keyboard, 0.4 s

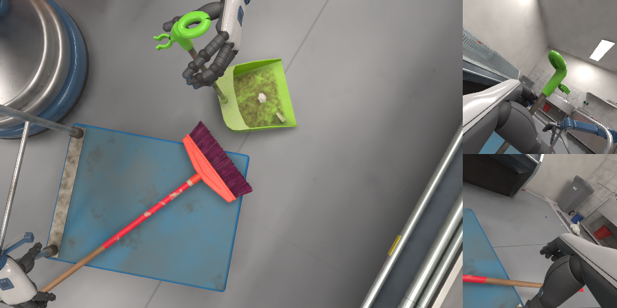R -583 1208 -280, 0 100 0, 25 0 -97, 136, tips 21 -15 175, 30 148 177, 6 149 178, -18 150 173, -40 147 146. L -123 899 317, -88 16 -45, -37 36 86, 136, tips 22 16 175, 30 -149 177, 6 -149 178, -18 -150 173, -40 -147 146. Camera 1619, 0 100 7, 100 0 0

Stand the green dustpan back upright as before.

L> d84 r14 w34 q9
